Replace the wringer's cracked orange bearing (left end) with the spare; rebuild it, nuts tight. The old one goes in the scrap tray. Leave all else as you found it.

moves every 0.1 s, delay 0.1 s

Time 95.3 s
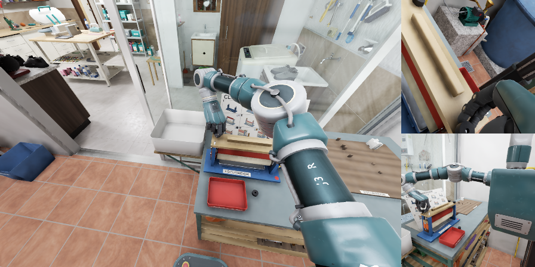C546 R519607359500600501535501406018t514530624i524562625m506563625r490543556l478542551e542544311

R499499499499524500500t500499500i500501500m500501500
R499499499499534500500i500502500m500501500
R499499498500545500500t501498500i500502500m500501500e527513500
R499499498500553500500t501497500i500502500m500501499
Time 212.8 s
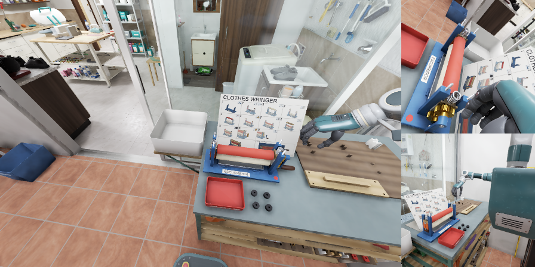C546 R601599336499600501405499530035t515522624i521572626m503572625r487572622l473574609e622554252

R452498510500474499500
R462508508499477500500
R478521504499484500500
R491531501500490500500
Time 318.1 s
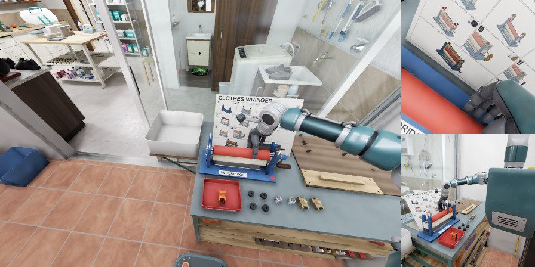C546 R558624344497592461512539591056t515511624i521582626m504582626r487583622l473584609e609555277

R498462500502500500500e503482495
R499452499
R500449497500499499500
R501456495501494499500
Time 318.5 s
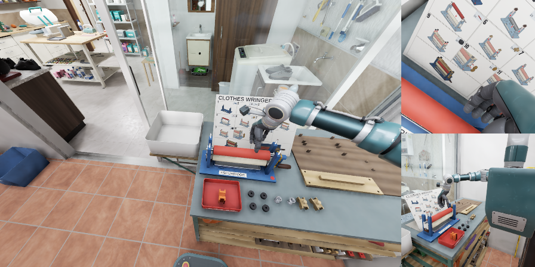C546 R558609344496594465512535593056t515511624i521582626m504582626r487583622l473584609e611547274

R505468493502488500500
R517482485503482500500
R530491476504478500500
R539495468505475501500
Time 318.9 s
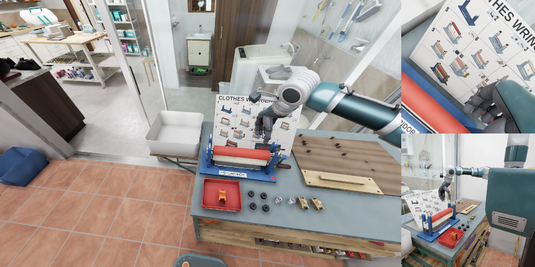C546 R564597340504595468494532595056t515511624i521582626m504582626r487583622l473584609e617546265

R542498464506473501500
R543499464506472502500
R544500464505472502500
R544504465505471503500
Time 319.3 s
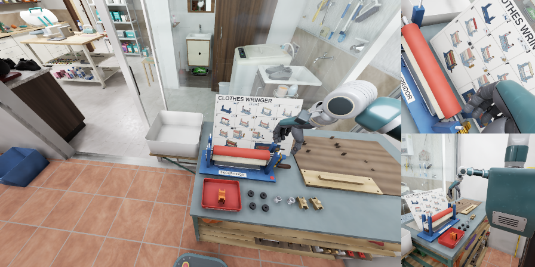C546 R581597327511597479458524587056t515511624i521582626m504582626r487583622l473584609e624551241

R544511465505470503500
R541520468505470504500
R537529471504470504500
R533538474503470504500
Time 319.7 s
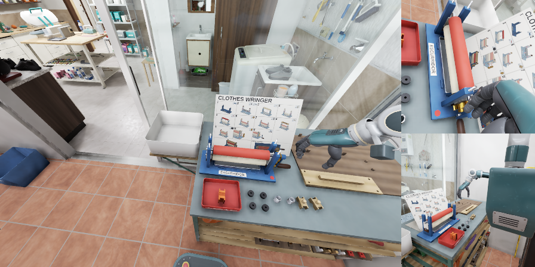C546 R599603314512599491424515564056t515511624i521582626m504582626r487583622l473584609e625554224

R529543477503471504500
R527546479502471505500
R526546479501472505500
R525543481501474505500
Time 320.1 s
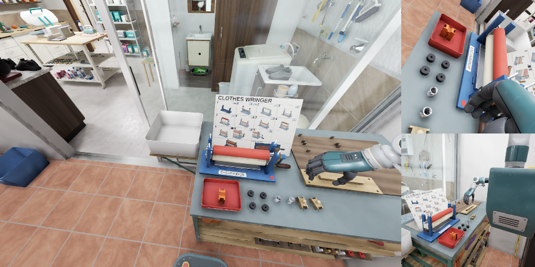C546 R611621305506600498404507528056t515511624i521582626m504582626r487583622l473584609e625556224

R522538483501476504500
R516528487501482503500
R510518491500488501500e500502513
R504509495500494500500e500500508
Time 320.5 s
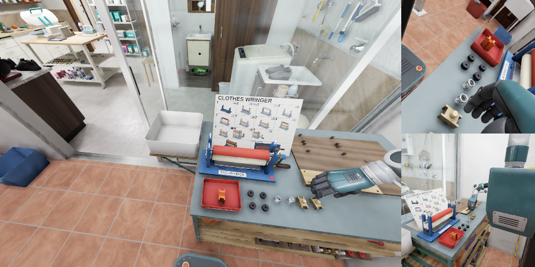C546 R620635299500600501400500499056t515511624i521582626m504582626r487583622l473584609e625558230

Re500499505
hold
hold
R499505500500497500500t500502500i500498500m500497500r500498500l500498500
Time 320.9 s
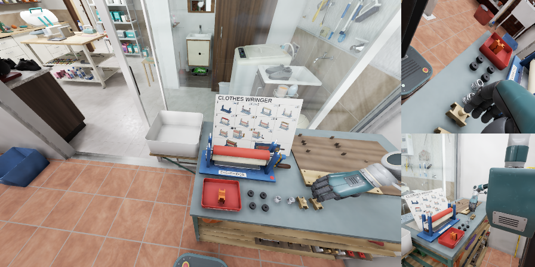C546 R620637298500600500400500495056t515511624i521582626m504582626r487583622l473584609e625558231

R499513501500494500500t500508500i500493500m500492500r500492500l500493500
R498522501500493500500t500512500i500488500m500488500r500488500l500489500
R498526501500495500500t500512500i500488500m500487500r500488500l500489500
R498523500500497500500t500510500i500494500m500494500r500494499l500490500
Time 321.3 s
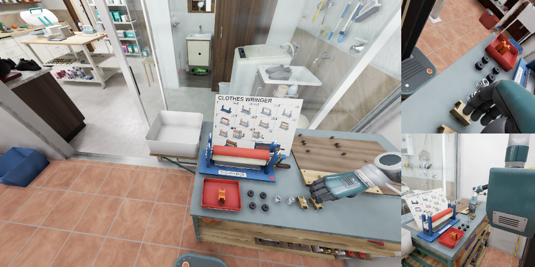C546 R620643299500600500401500487039t515520624i521573626m504573626r487574622l472576609e625560236

R499515499t500503500i500494500m500494500r500494499l500495500
R499507499t500503500l500497500
Rt500503499i500496499m500497499r500497500
Rt501515496i500491497m500495498
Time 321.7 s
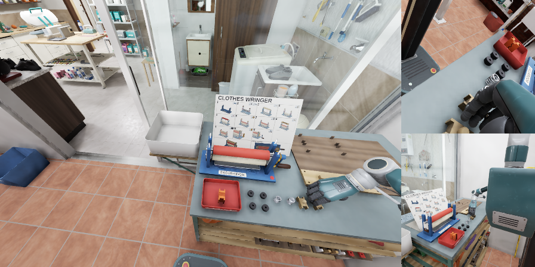C546 R620649299500600500401500486025t515526624i520566626m504566626r487566621l472569609e624562238

Rt500501500i500499500m500499500
Rt501508498i500496499m500498499
Rt499494502i501504501m500502501
Rt500497501i500500501m500499500r500499500l500498500
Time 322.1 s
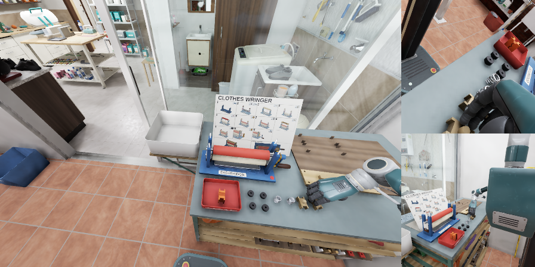C546 R620649299500600500401500486014t516534623i521562624m504563625r487566621l472568609e624562238

Rt499499502i500499501m500497501r500495500l500495500
Rt500503500i500497500m500495500l500495500
Rt500504500i500494500m500495500r500495500l500494500
Rt500505500i500495500m500495500r500495500l500494500
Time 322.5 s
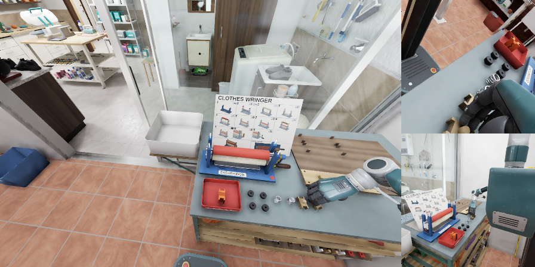C546 R620649299500600500401500486013t515533624i521561625m504560625r487562621l472564609e624562238

Ri500495500m500495500r500495500l500494500
Rt500504500i500494500m500495500r500495500l500494500
Rt500502499i500498499m500499499r500493500l500495500
Rt501507497i500497498
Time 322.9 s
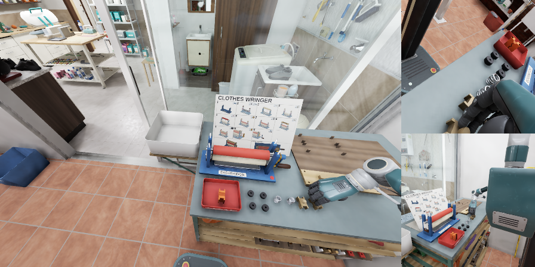C546 R620649299500600500401500486006t515535625i521556626m504556626r487556621l472556610e624562239

Rt501513495i500495497m500498498
Rt501513496
R498493499t501511497i499494498m500496498
R498484499t501510497i499493498
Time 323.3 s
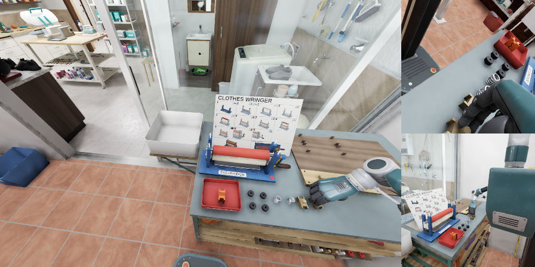C546 R620649299500600500401500486004t515538623i522556625m504557625r487551621l472554609e624562238

R499470499m500495498
R498458499
R494453503500502500500
R488454509500503500500
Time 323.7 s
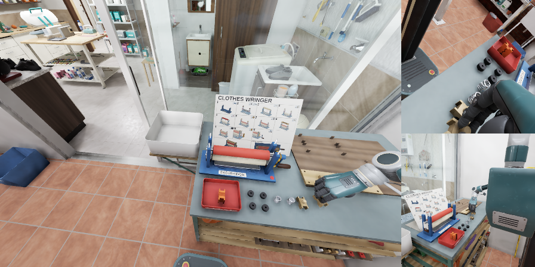C546 R620636299500600501401500486004t515538624i521556625m503557625r487551621l472554609e625558233

R481455517500504500500
R476455523499504500500e500492509
R473454526499505500500e500491514
R472454526500505500500e499492516
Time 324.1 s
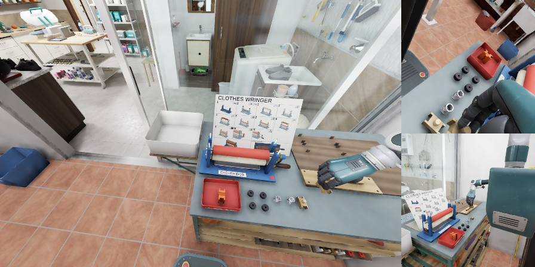C546 R612618307500600500400500492004t515538624i521556625m503557625r487551621l472554609e625555235

R472455526500505500500e497492518
R471456526500504501500e496490522
R468462530500504501500
R465469534500505500500
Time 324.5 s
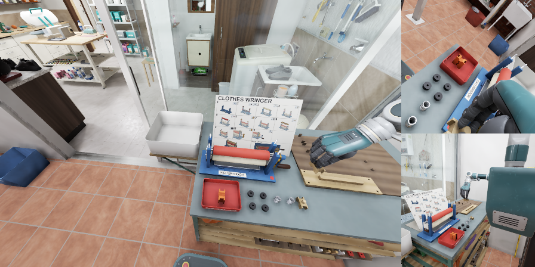C546 R601599318500600500400500498004t515538624i521556625m503557625r487551621l472554609e624551244

R461479537500505500500
R459489538501505500500
R463499534501505500500
R471507527500504500500
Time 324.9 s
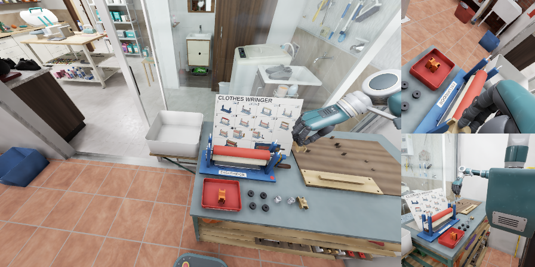C546 R586592334500600500400500506004t515538624i521556625m503557625r487551621l472554609e619549258

R483518516500503500500e494503514
R493528506501502500500e498505505
R498528499
R499522498
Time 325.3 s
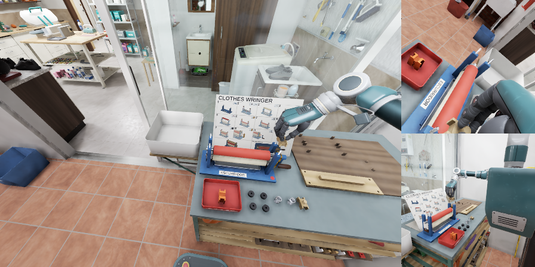C546 R580600340500600500400500509004t515538624i521556625m503557625r487551621l472554609e618550261

R499512499
R498505499
hold
hold
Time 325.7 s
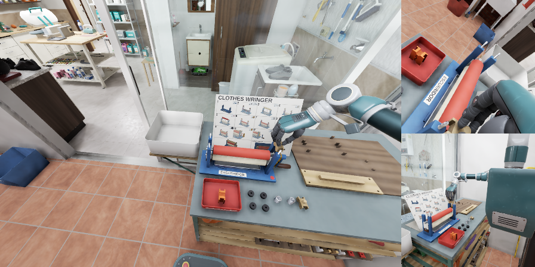C546 R580605340500600500400500509004t515538624i521556625m503557625r487551621l472554609e618552261

Rt500509497m501495498r500503500l500502500
hold
Rl499505501
Rt501509497r500506502l499505501
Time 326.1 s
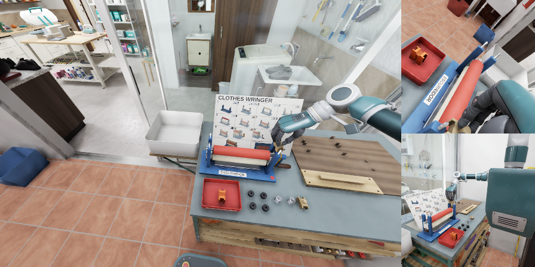C546 R580605340500600500400500509004t515537624i521556625m504557625r487554621l472556610e618552261

Rr500506502l499505501
Rr500506502l499505501
Rt501510497r501506502l499505501
Rr501506502l499505501
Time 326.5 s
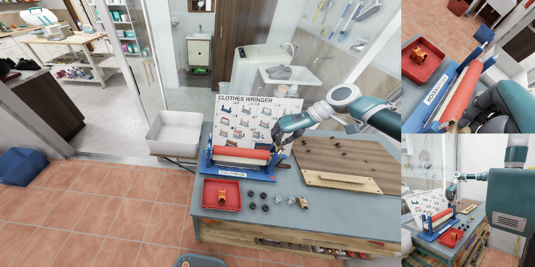C546 R580605340500600500400500509004t515537624i521556625m504557625r487561624l470563611e618552261

Rr501506502l500506500
Rr501506501l500506500
Rr501506501l500506500
hold
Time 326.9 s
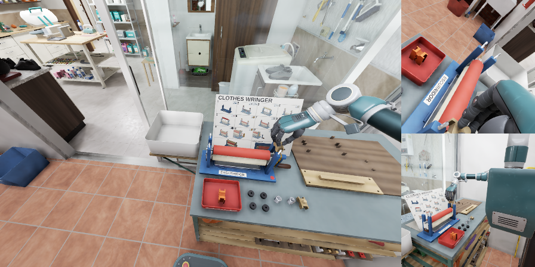C546 R580605340500600500400500509004t515537624i521556625m504557625r489568626l470570611e618552261

R499500499
R500502500500502503500
R501504500500504505500
R501506500
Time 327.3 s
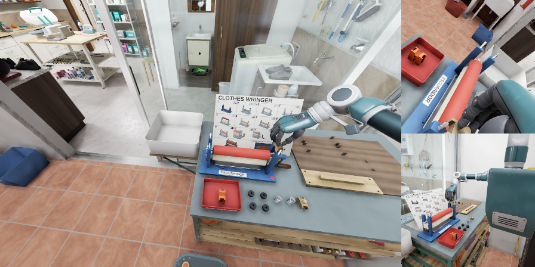C546 R581606340497600500401497512004t515537624i521556625m504557625r489571626l470572612e618553261

R500506499500502502500
R499507499
R499506499500500500500
R498504499
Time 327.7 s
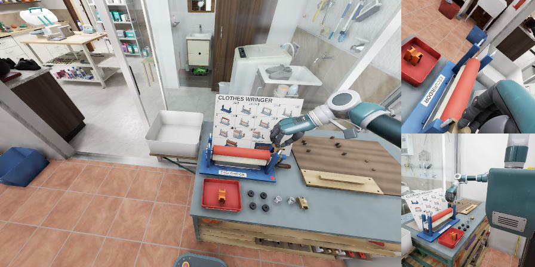C546 R581608340495600500401495513004t515537624i521556625m504557625r489571626l470572612e618554261

hold
hold
hold
R499504499
R499510499
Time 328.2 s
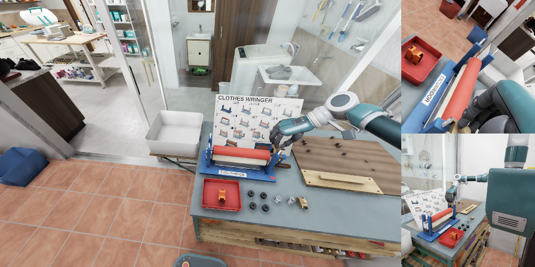C546 R581610340495600500401495513004t515537624i521556625m504557625r489571626l470572612e618554261

R499515499501500499500
R498517498
R498516498
R499514498
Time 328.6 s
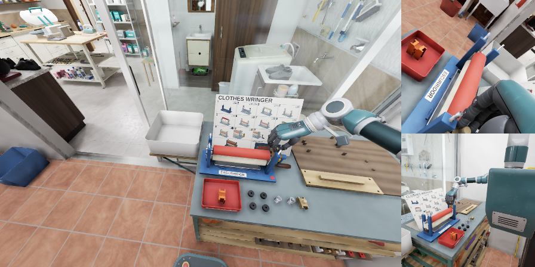C546 R581616340496600501401496513004t515537624i521556625m504557625r489571626l470572612e618557261

R499510499
R498507499
hold
R499501499
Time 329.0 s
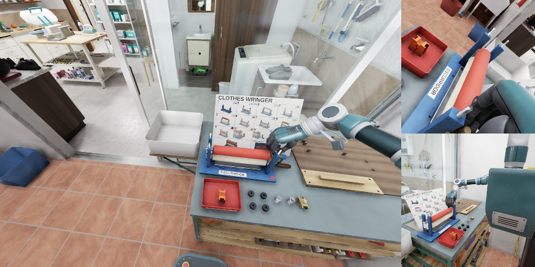C546 R581619340496600501401496513004t515537624i521556625m504557625r489571626l470572612e618558261

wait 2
Rt501508498i500495499m500496499r500505501l500504500
Rt500503499i500498499m500499499r500502500l500501500
R499500499t500499500i500501500m500501500r500499500
Rt500499500i500502500r500499499l500499500
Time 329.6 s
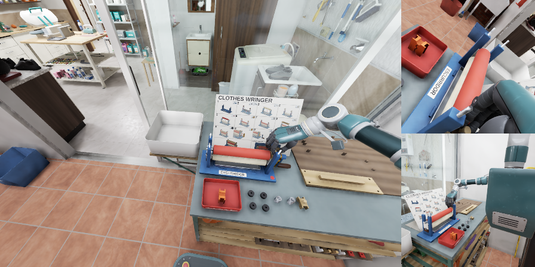C546 R581620340496600501401496513006t515536624i521557625m504558625r489572626l470573612e618558261

Rt500498500i500502500m500502500r500501499l500501500
Rt500497500i500503500m500503500r501503499l500501501
Rt500493500i500508500m500507500r501504499l500506500
Rt500490500i499509500m500507500r499499498l501510499
Rt500489501i499509500m500505500r499497498l502511498
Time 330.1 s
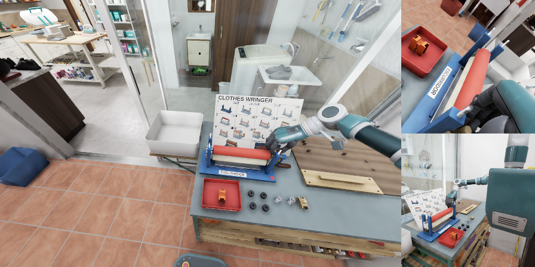C546 R581620340496600501401496513013t515534623i521562625m504563625r490575625l470577612e618558261

Rt500489501i500503500m500502500r499494498l502508498
R500498499t500489502r499494498l502503498
R500492499t500489502i500498500l502497499e500494501
R500483499t499491501r499497499l500499499
